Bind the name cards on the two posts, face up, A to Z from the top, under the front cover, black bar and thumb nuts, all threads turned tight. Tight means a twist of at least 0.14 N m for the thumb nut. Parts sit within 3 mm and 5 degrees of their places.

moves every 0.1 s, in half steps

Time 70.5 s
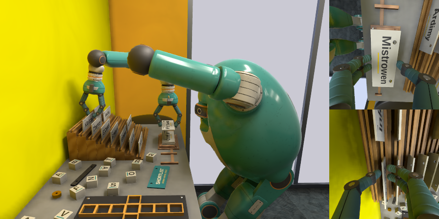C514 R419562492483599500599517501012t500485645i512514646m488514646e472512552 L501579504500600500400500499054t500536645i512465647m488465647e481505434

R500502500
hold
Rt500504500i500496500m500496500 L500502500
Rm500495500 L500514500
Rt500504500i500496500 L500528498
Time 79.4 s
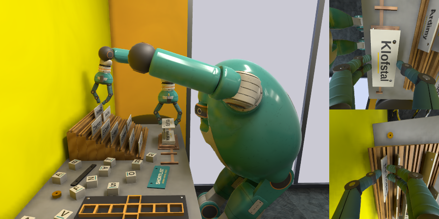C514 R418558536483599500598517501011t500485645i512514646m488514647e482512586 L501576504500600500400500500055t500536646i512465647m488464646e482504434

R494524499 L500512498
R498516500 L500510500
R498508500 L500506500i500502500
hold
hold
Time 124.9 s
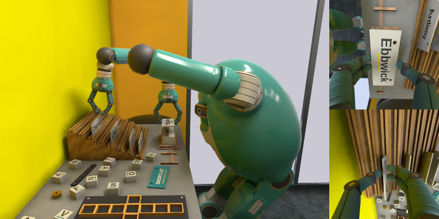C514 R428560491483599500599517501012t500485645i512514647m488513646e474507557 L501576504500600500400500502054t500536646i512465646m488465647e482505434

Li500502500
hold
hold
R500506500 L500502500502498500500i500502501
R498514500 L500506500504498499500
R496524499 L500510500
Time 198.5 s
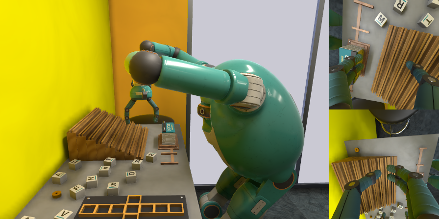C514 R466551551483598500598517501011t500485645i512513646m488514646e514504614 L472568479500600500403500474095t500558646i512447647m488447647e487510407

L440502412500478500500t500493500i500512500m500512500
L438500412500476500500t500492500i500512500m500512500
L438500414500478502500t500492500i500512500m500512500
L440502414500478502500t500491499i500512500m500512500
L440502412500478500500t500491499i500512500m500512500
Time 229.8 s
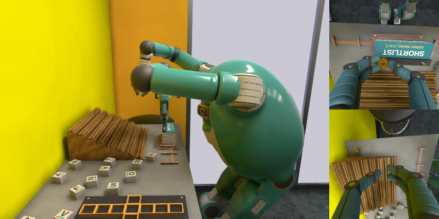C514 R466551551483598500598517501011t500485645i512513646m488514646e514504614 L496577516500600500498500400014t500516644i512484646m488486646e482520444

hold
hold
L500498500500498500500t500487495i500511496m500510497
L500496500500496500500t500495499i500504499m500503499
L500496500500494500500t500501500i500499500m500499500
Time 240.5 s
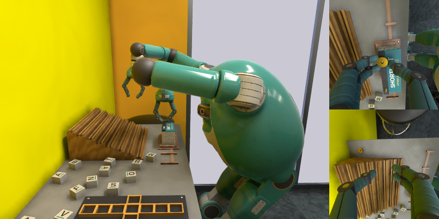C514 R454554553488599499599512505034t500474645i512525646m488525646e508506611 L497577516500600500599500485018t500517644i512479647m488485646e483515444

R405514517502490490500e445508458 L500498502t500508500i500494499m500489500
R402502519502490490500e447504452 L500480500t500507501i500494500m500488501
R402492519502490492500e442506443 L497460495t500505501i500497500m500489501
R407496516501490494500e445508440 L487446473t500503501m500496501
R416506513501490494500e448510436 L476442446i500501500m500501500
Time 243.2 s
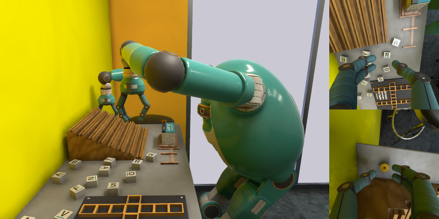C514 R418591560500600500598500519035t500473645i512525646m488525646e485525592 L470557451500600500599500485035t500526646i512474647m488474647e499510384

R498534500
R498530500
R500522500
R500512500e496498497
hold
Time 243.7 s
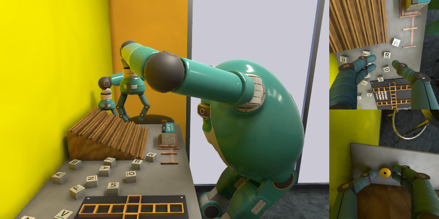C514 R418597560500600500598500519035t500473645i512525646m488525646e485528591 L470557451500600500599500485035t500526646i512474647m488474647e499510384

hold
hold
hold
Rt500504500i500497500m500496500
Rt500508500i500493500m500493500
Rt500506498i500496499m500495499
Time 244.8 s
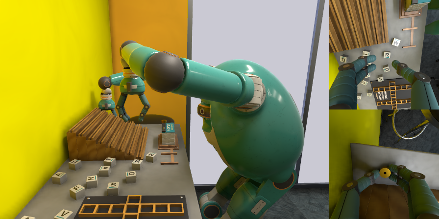C514 R418597560500600500598500519019t500482645i512518647m488517647e485528591 L470557451500600500599500485035t500526646i512474647m488474647e499510384

Rt500515494i500489496m500489496
Rt500520491i500484494m500484494
Rt500518492i500486495m500486494
Ri500485495
Rt500515493i500487495m500487495
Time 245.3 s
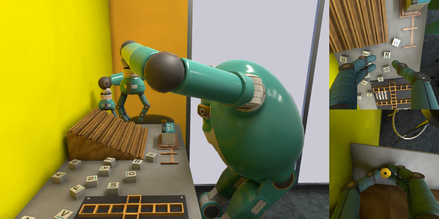C514 R418597560500600500598500519014t500484644i512516646m488515646e485528591 L470557451500600500599500485035t500526646i512474647m488474647e499510384

Rt500510496i500491497m500492497
Ri500492498
R500496500t500509497m500493498
R500480500i500492497
R500456500
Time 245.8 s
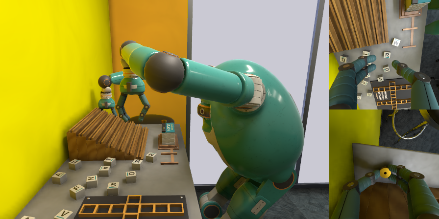C514 R418594560500600500598500519016t500484645i512516646m488516646e485527591 L470557451500600500599500485035t500526646i512474647m488474647e499510384

R500428500
R500406500i500493498
R500394500t500509497m500493498
R500394500m500494498e502452490
R503394496t500508497e502452488
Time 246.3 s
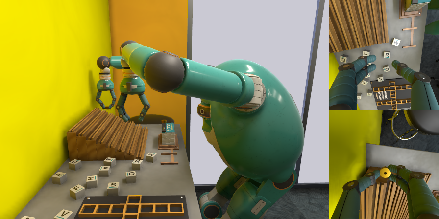C514 R418567560500600500598500519016t500484645i512517647m488516647e486516591 L470557451500600500599500485035t500526646i512474647m488474647e499510384

R513400488i500493498e504454489
R537422469t500507497i500494498m500494498
R561450451502498498500
R574482440500480498500
R579504433500464500500t500509497i500493497
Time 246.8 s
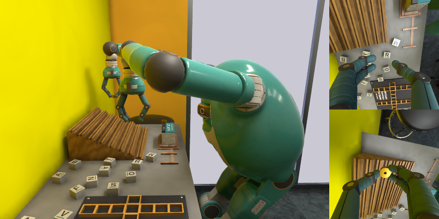C514 R432553548500600500596500529016t500483645i512517647m488516647e490508592 L470557451500600500599500485035t500526646i512474647m488474647e499510384

R579516433500458500500t500511496i500491497m500492497
R581518433498454498500t500512495i500490496m500491496e508498510
R581516433498454498500e504492501
R581516433498456498500m500491497
R582516431498456498500t500513495
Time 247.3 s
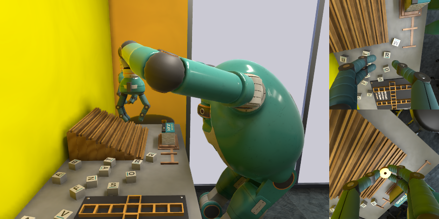C514 R453557531500600500578500562015t500484645i512516646m488515646e491507594 L470557451500600500599500485035t500526646i512474647m488474647e499510384

R581516433498454500500i500489496m500490496
R581518433498454500500
R579516433500456498500t500512496i500490497m500491497e478498467
R579516433500456498500t500513495i500490496m500490497e476492456
R582516431498456498500t500511496i500491497m500492498
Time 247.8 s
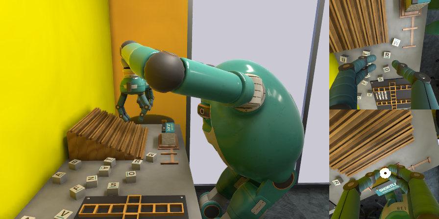C514 R477562511500600500540500591015t500484645i512516646m488516646e486507586 L470557451500600500599500485035t500526646i512474647m488474647e499510384

R581516433500456498500t500509497i500493498m500493498
R579516435500456500500t500507497i500494498m500494498
R579516435498456500500
R576516438498460500500t500507497i500494498m500495498
R557518452498474500500e485502436
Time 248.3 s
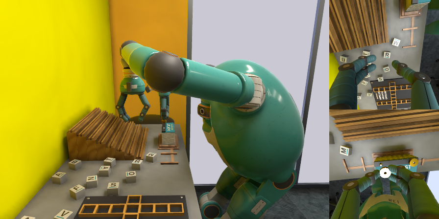C514 R499567493500600500502500600016t500483645i512516646m488516647e478508566 L470557451500600500599500485035t500526646i512474647m488474647e499510384

R535520470e492502458
R517514487m500494498e496504479
Rt500508497e498502498
hold
R500500500500500498500
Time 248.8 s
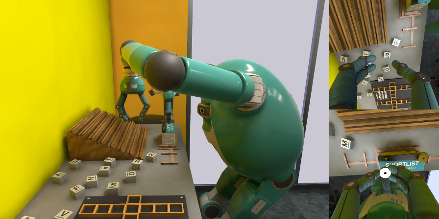C514 R502569490500600500501500600016t500483645i512516646m488516646e477508561 L470556451500600500599500485035t500526646i512474647m488474647e499510384

hold
R498500500
hold
hold
hold
R489506502
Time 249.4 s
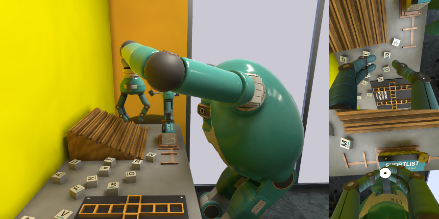C514 R502569490500600500501500600016t500483645i512516646m488516646e477509560 L470557451500600500599500485035t500526646i512474647m488474647e499510384

R481512504
R476518505
R478520506
R487518503
R496514501
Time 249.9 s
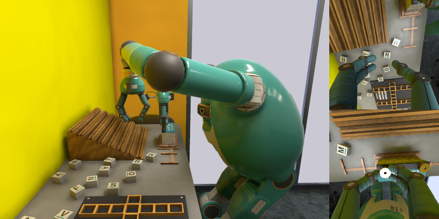C514 R497574491501600500501500600016t500483645i512516646m488516646e476512563 L470557451500600500599500485035t500526646i512474647m488474647e499510384

R500512500
R500510500
R500510500
R500510500
R500506500
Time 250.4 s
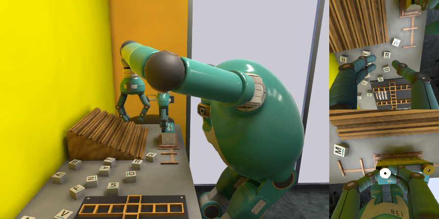C514 R497577491500600500501500600016t500483645i512516646m488516646e476514563 L470557451500600500599500485035t500526646i512474647m488474647e499510384

hold
R500502500t500509497i500493498m500493498
Rt500508497m500494498
Rt500509497m500493498
Rt500510496i500492497m500492497
Rt500512496i500491497m500491497
hold
R500502500500508500500
R498502500500544500500e502490502
R498502500500582500500t500510496m500492498
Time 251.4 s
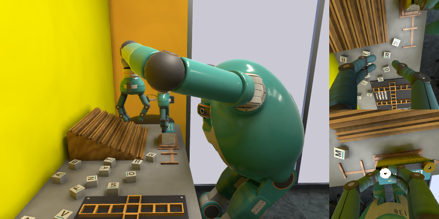C514 R497577491500600500514500599015t500484645i512516646m488516646e476513563 L470557451500600500599500485035t500526646i512474647m488474647e499510384

R498502502502602500500
R498502502502606500500t500509496i500492497m500493497e504480501
R498502502502606500500i500493498m500493498
R500502502500606502500t500508497m500494498
R500502502500604502500
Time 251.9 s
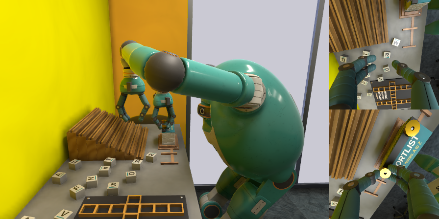C514 R496577492500600500590500543015t500484645i512516646m488516646e477509563 L470557451500600500599500485035t500526646i512474647m488474647e499510384

R500502502500604500500t500510496i500492497m500492497e506480499
R500502502500604500500t500511496
R502500502502604500500
R502500502500604500500i500491497
R502502500500602500500t500510496i500493498m500493498e506478499
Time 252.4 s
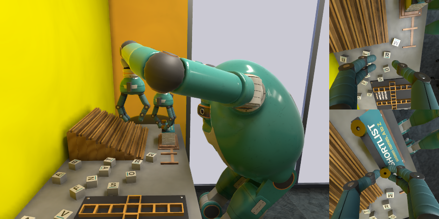C514 R496577492500600500590500457015t500484645i512516646m488515646e478505563 L470557451500600500599500485035t500526646i512474647m488474647e499510384

R502502500500602500500t500508497i500495498m500495499
R502500500500604500500t500509497i500494498
R502500500500606500500e507482497
R502502500502604500500t500508497
R502500498500604500500i500495498
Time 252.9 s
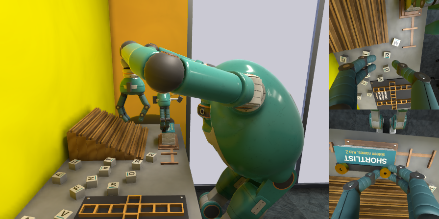C514 R497577492500600500504500400015t500484645i512516646m488516647e480500562 L470557451500600500599500485035t500526646i512474647m488474647e499510384

R500500498500604500500i500494498m500494498e507480495
R500502500500604500500i500495498m500495498
R500502498500606500500e507480493
R500500498500606500500
R500500498502604500500t500510496i500493498m500494498e510474492
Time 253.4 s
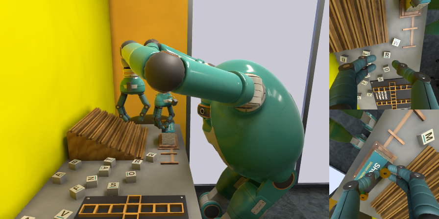C514 R497577492500600500418500442016t500483645i512516646m488516646e482494561 L470557451500600500599500485035t500526646i512474647m488474647e499510384

R500502498500602500500t500509496i500494498
R500500498500606500500
R500500500500604500500t500509496i500493498m500493498e512476490
R498502500502604500500
R500500500502602500500t500510497i500492498
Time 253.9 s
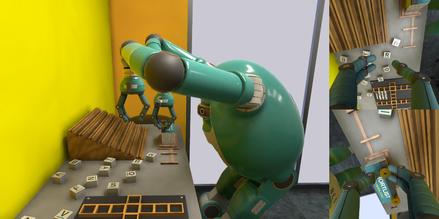C514 R497577492500600500407500536015t500484645i512516646m488516646e485488558 L470557451500600500599500485035t500526646i512474647m488474647e499510384

R500500500500604500500t500510496e515476489
R498500500500604500500
R498500500500598500500i500493498e522466482
R498500500500560502500m500494498
Rt500509497i500494498
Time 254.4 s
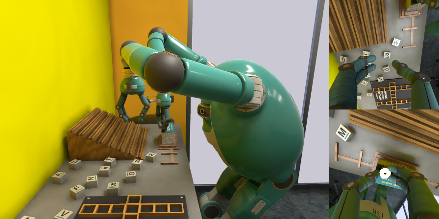C514 R497577491500600500465500594015t500484645i512516646m488516646e490480555 L470557451500600500599500485035t500526646i512474647m488474647e499510384

R500500502500502500500
hold
Rt500507498i500496499m500496499
R500496500500498500500t500502499i500499499m500499499
R500492500500496500500t500499500i500501500m500501500
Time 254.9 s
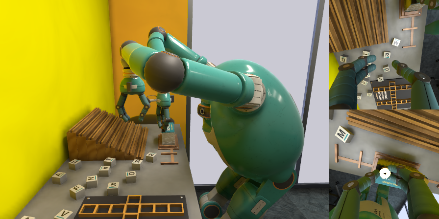C514 R497577491500600500466500594016t500483645i512516646m488516646e490480555 L470557451500600500599500485035t500526646i512474647m488474647e499510384

R500492500500494500500t500498500i500502500m500502500
R500496500500488500500t500497500i500503500m500503500
R500498500500452500500t500496500i500504500m500504500e495508503
R500500500500414500500
R502500500500398498500
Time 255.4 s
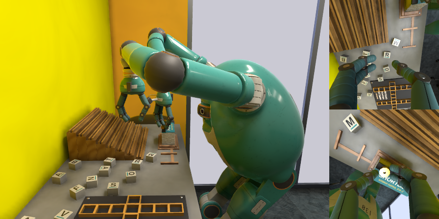C514 R497576491500600500435500576026t500478645i512521647m488521647e489482557 L470557451500600500599500485035t500526646i512474647m488474647e499510384

R502500502500394498500t500499500m500502500e483528511
R500500502498394500500t500499500i500501500
R502500500498396500500
R502502500500394500500e488522508
R500502502500396500500
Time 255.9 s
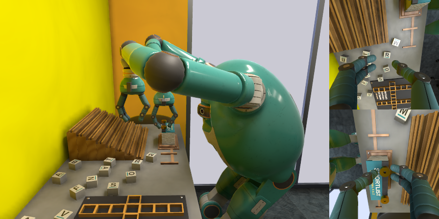C514 R497576492500600500401500485028t500477645i512522647m488522647e484490560 L470557451500600500599500485035t500526646i512474647m488474647e499510384

R500500502500396500500
R498500502500394500500e490520508
R498500502500394500500
R500500500500394498500
R500500500500394498500e491522506
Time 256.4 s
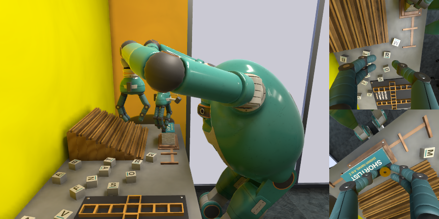C514 R497576492500600500460500408028t500477645i512522647m488522647e481496562 L470557451500600500599500485035t500526646i512474647m488474647e499510384

R498500500498396500500
R498500500498396500500e495516505
R498500500500396500500
R498500498500392500500
R500500498500392500500e494516501
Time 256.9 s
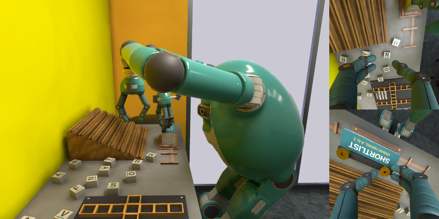C514 R496576492500600500556500417029t500477645i512522647m488522647e479502563 L470557451500600500599500485035t500526646i512474647m488474647e499510384

R498500500500396500500
R498500500500396500500
R500502498498396498500e494520499
R500500498500394500500
R500500498500392500500
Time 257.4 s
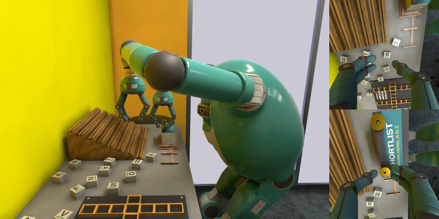C514 R496576492500600500600500502029t500477645i512522647m488522647e478507563 L470556451500600500599500485035t500526646i512474647m488474647e499510384

R500502498500394500500e494518499
R500500498498396500500
R502500498498394500500e496510501
R502500498500392500500
R500498500500396500500
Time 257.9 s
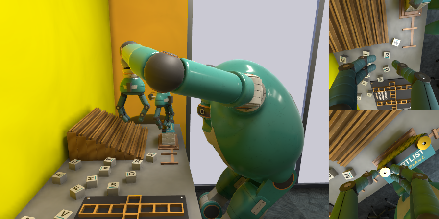C514 R496576491500600500551500586029t500477645i512522647m488522647e477511563 L470557451500600500599500485035t500526646i512474647m488474647e499511384

R500500500500394500500
R502500500498402500500e498514502
R502500500500440500500
R500500500500478500500
hold
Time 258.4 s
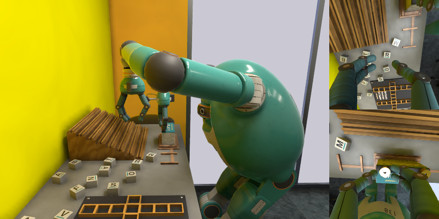C514 R497576492500600500487500599029t500477645i512522647m488522647e476514563 L470557451500600500599500485035t500526646i512474647m488474647e499510384

hold
R500502500500504500500t500504500i500496500m500496500
R500504500500506500500t500505500i500495500m500495500
R500504500500506500500t500505500i500495500m500495500
R500502500500506500500t500501500i500499500m500499500
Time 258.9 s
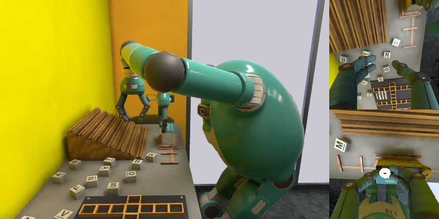C514 R497577491500600500489500599020t500481645i512518647m488518647e476515563 L470557451500600500599500485035t500526646i512474647m488474647e499510384

R500502500500506500500t500507497i500495498m500494498
R500500500500504500500t500514494i500489496m500489496
R500500500500504500500t500520491i500484494m500484494
R500500500500512500500t500519491i500485494m500484494
R500500500500548500500m500485494
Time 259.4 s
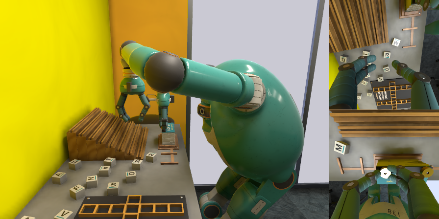C514 R497577491500600500496500600014t500485644i512515646m488515646e476515563 L470557451500600500599500485035t500526646i512474647m488474647e499510384

R500498500500586500500t500518492i500486495m500486495e504482501
R498498502502602500500t500517493i500487495m500487495
R498500502502604500500t500516493
R498500500500606500500e504484501
R500500502500606500500t500515494i500488496m500488496
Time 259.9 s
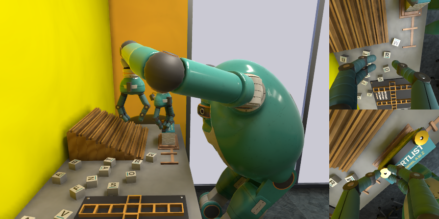C514 R496577492500600500577500564014t500485644i512515646m488515646e477511563 L470557451500600500599500485035t500526646i512474647m488474647e499510384

R500500502500606500500
R500500502502606500500i500489496e504482499
R500500502502604500500t500514494m500489496
R502500502500604500500t500513494i500490496e507482497
R502500502500606500500t500512495m500490496
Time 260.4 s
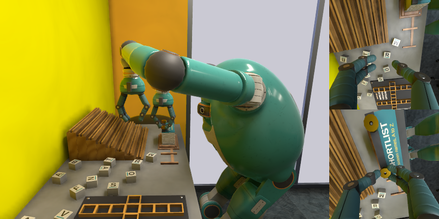C514 R496577492500600500598500480014t500484644i512515646m488516646e478506563 L470557451500600500599500485035t500526646i512474647m488474647e499510384

R502500502502606500500i500491497e507478495
R500500500502604500500
R500500500500606500500
R502500500500606502500m500491497e506482499
R502500500502606500500
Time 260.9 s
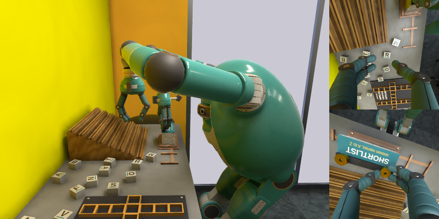C514 R497577492500600500526500403014t500484645i512515646m488516646e480501563 L470557451500600500599500485035t500526646i512474647m488474647e499510384

R502500500502604500500e507478495
R500500500500604500500
R500500500500606500500
R500500500500606500500e509478494
R502500500502606500500
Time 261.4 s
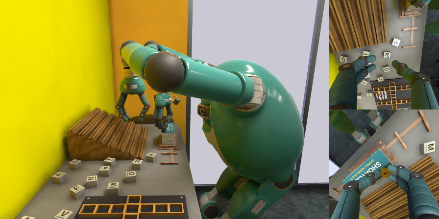C514 R497577492500600500440500420014t500484645i512515646m488516646e482496562 L470557451500600500599500485035t500526646i512474647m488474647e499510384

R502502498502604500500t500511496i500491497
R500500498502604500500e510476490
R498500500500606500500
R498502500500606502500
R500500500502606502500i500492497m500492497e513474488
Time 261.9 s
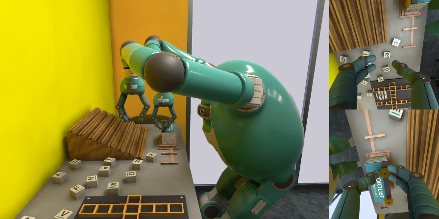C514 R497577492500600500401500517014t500484645i512515646m488516646e484490559 L470557451500600500599500485035t500526646i512474647m488474647e499510384

R500500500502604500500t500511496
R498502500500604500500e515474489
R498502500500600500500t500510496
R500500500500594500500e522464482
R498500500500562500500e522464482
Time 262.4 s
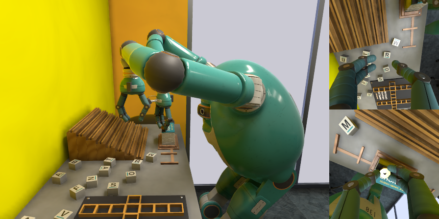C514 R497577491500600500457500590015t500484645i512515646m488515646e489482556 L470557451500600500599500485035t500526646i512474647m488474647e499510384

R498500500500524500500
hold
hold
R500498500i500493498m500493498
R500496500500496500500t500504498i500497499m500497499
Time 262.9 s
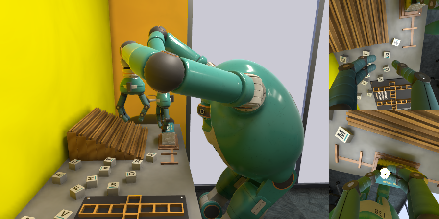C514 R497577491500600500467500594015t500484645i512515646m488516646e490479554 L470557451500600500599500485035t500526646i512474647m488474647e499510384

R500496500500494500500t500499500i500501500m500501500
R500498500500488500500t500498500i500502500m500502500
R500500500500452500500t500497500i500503500m500503500
R502500500500414500500t500496500i500504500m500504500
R502500502500398500500e485524511
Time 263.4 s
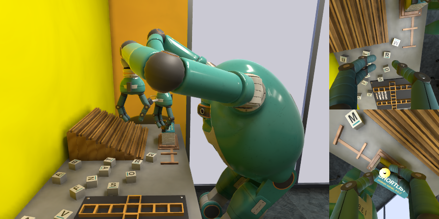C514 R497576492500600500428500570023t500479645i512519646m488520646e488483556 L470557451500600500599500485035t500526646i512474647m488474647e499510384

R500500502500394500500
R500500500498394500500t500499500i500502500m500502500
R502500500498396500500t500499500e487524512
R502500502500396500500t500499500
R500500502500394500500i500501500e490522508
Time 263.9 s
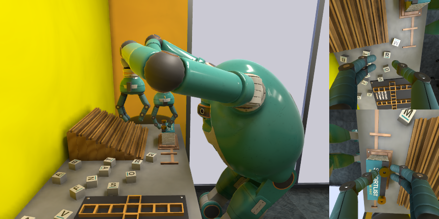C514 R497576492500600500401500487027t500477645i512522646m488522647e484489559 L470557451500600500599500485035t500526646i512474647m488474647e499510384

R500502502500394498500
R500500502500394498500e490522508
R498498500498394500500
R498500500498396500500
R500502502500394500500e491522504
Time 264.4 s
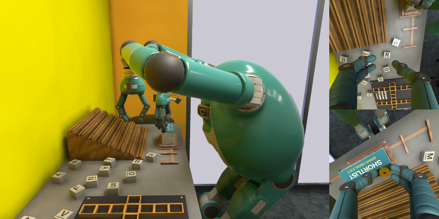C514 R497576492500600500467500406028t500477645i512522646m488522647e482496562 L470557451500600500599500485035t500526646i512474647m488474647e499510384

R498500500500394500500
R498500500500394500500e493516503
R500502500500394500500
R500500500500394500500
R498500500500394498500e493518503
